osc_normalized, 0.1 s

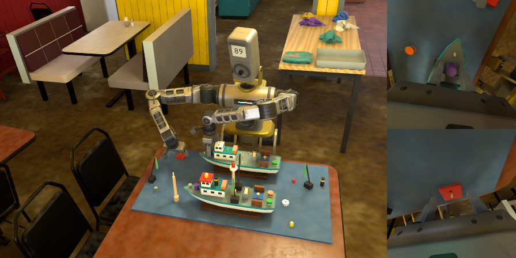R 263 -336 40, -50 7 -86, -13 -99 0, 70. L 302 -151 106, 0 0 -100, -100 0 0, 36. Base. Camera 1723 229 1212, -80 -26 -55, -27 96 -6

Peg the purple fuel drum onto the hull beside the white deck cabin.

[-0.017, 0.001, -0.033, 0.002, -0.011, 0.001, -0.27, 0.000, 0.000, 0.000, 0.000, 0.000, 0.000, 0.35, 0.000, 0.000, 0.000]
